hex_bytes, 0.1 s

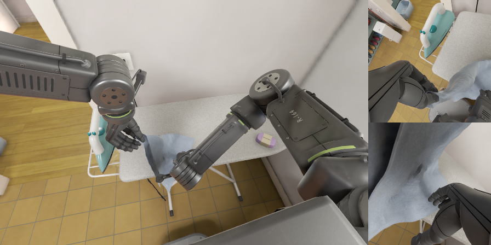R -8 629 263, 1 100 -6, -4 6 100, 70, tips 12 -2 104, 18 80 105, 3 81 105, -10 81 102, -23 81 90. L -121 391 246, 47 88 -10, 86 -48 -18, 0, tips 13 -31 105, 18 -43 106, 3 -38 106, -10 -38 102, -24 -40 92. Camera 1532, 0 79 61, 100 0 0

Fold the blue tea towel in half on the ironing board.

80280281D80080080023B800800800800800800800800800800800800800800800800800800800800800FFF800800800800800800800800800800800800800800800
